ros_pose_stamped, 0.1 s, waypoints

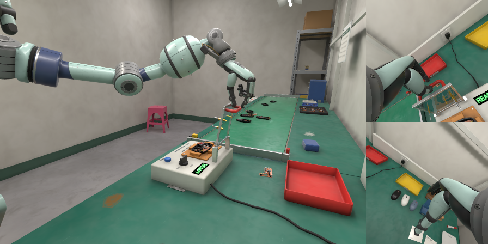R 449 63 398, 0 0 -100, 100 0 0, 96, tips 15 -12 123, 21 106 124, 4 106 125, -13 107 122. L 616 620 245, -5 1 -100, -100 1 5, 4, tips 16 -33 125, 16 -61 126, 7 -43 74, -10 -40 66. Camera 789 -52 349, -48 85 -24, 87 49 0
right_pose: {position: {x: 0.4485, y: 0.0626, z: 0.3984}, orientation: {x: 0.707, y: 0.707, z: -0.001, w: 0.001}}
right_gripper: {position: 0.0960}
right_thumb: {thumb_x: 0.0149, thumb_y: -0.0120, thumb_z: 0.1231}
right_index: {index_x: 0.0211, index_y: 0.1056, index_z: 0.1242}
right_middle: {middle_x: 0.0039, middle_y: 0.1063, middle_z: 0.1253}
right_ring: {ring_x: -0.0126, ring_y: 0.1067, ring_z: 0.1216}
left_pose: {position: {x: 0.6161, y: 0.6203, z: 0.2454}, orientation: {x: 0.704, y: -0.710, z: -0.020, w: 0.017}}
left_gripper: {position: 0.0042}
left_thumb: {thumb_x: 0.0155, thumb_y: -0.0329, thumb_z: 0.1246}
left_index: {index_x: 0.0155, index_y: -0.0608, index_z: 0.1259}
left_middle: {middle_x: 0.0065, middle_y: -0.0434, middle_z: 0.0740}
left_ring: {ring_x: -0.0098, ring_y: -0.0401, ring_z: 0.0658}

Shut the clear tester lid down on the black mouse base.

right_pose: {position: {x: 0.4488, y: 0.0632, z: 0.3985}, orientation: {x: 0.707, y: 0.707, z: 0.000, w: 0.001}}
left_pose: {position: {x: 0.6144, y: 0.6201, z: 0.2236}, orientation: {x: 0.704, y: -0.710, z: -0.020, w: 0.015}}
left_gripper: {position: 0.0066}
left_thumb: {thumb_x: 0.0155, thumb_y: -0.0318, thumb_z: 0.1246}
left_index: {index_x: 0.0155, index_y: -0.0628, index_z: 0.1259}
left_middle: {middle_x: 0.0065, middle_y: -0.0437, middle_z: 0.0738}
left_ring: {ring_x: -0.0098, ring_y: -0.0400, ring_z: 0.0654}
